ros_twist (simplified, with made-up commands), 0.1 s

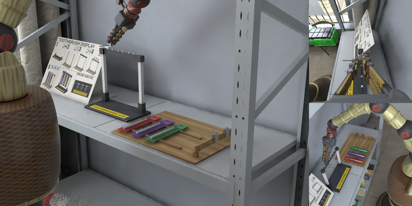R 631 318 325, -15 69 -70, 98 21 0, 12. Base. Camera -355 -1475 707, 53 78 -32, 82 -57 -2

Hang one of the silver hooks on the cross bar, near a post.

twist: {linear: {x: 0.001, y: 0.004, z: -0.034}, angular: {x: 0.03, y: -0.01, z: -0.04}}
gripper: {position: 0.000}
cmd_vel: {linear: {x: 0.000, y: 0.000}, angular: {z: 0.00}}
